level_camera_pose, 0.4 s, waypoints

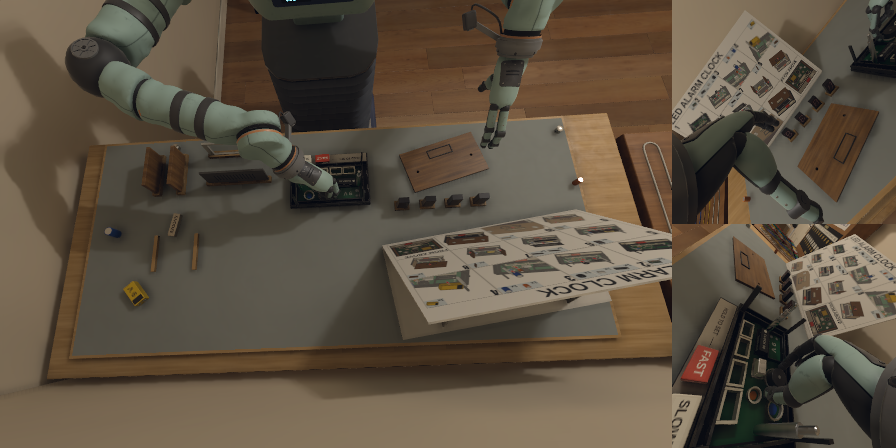R -59 647 250, 1 100 -1, 89 -1 -46, 17, tips 13 19 105, 13 61 105, 5 38 53. L 257 545 358, 0 100 0, 4 0 100, 81, tips 13 22 97, 18 -100 98, 4 -101 99. Base. Camera 682, -5 96 26, 100 5 0
R485662313501600499589499454017t500500500i500500500m500500500 L564636340500600500504500600081t500500500i500500500m500500500 B500500500

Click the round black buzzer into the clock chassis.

R485660312501600499589499454019t500499500i500503500 L564636340500600500504500600080i500499500m500499500
